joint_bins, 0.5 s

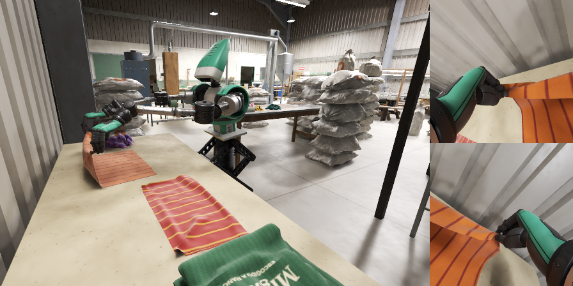R joints 96 18 -93 49 48 -33 49, 811 -105 981, 44 5 -90, 89 11 44, 0, tips 17 42 125, 22 54 126, 4 47 125, -12 47 122, -28 49 109. L joints 92 32 -79 62 34 -64 65, 767 272 983, 28 14 -95, -86 -41 -31, 0, tips 12 -48 122, 21 -43 123, 2 -52 128, -13 -47 122, -28 -49 109. Torso joints 227. Base. Camera 755 1227 1268, -47 -83 -29, -87 49 1

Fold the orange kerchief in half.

129 152 121 177 131 102 141 0 128 128 128 128 128 128 128 128 128 128 128 128 128 128 128 121 151 124 173 134 101 151 0 128 128 128 128 128 128 128 128 128 128 128 128 128 128 128 128 128 128 128
